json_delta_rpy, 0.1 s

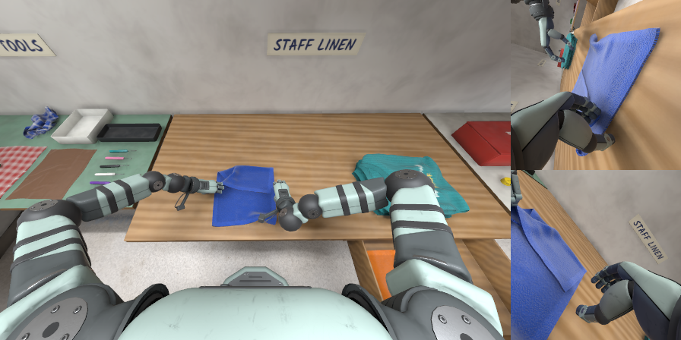R 452 -85 881, 34 1 -94, 94 3 34, 43, tips 13 12 104, 18 67 105, 3 67 105, -11 67 102. L 492 186 821, 32 -3 -95, -7 100 -5, 39, tips 13 -14 105, 17 -65 106, 3 -65 105, -11 -66 102. Base. Head 0 55. Camera 127 0 1517, 57 0 -82, 0 -100 0

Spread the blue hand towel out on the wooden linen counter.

{"right": {"position": {"x": 0.3, "y": -0.2, "z": -0.4}, "rotation": {"roll": 0.0, "pitch": 0.1, "yaw": 0.2}, "grip": 0.54}, "left": {"position": {"x": -1.4, "y": 3.8, "z": 0.2}, "grip": 0.49}}
